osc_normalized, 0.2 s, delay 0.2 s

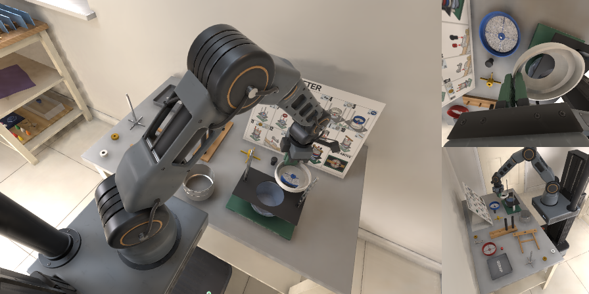R 454 -253 157, 1 -1 -100, -90 -44 0, 5. Base. Camera -36 -217 741, 57 25 -78, 45 -89 5

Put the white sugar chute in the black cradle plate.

[-0.100, 0.051, -0.006, -0.001, 0.004, -0.093, 1.00, 0.000, 0.000, 0.000]
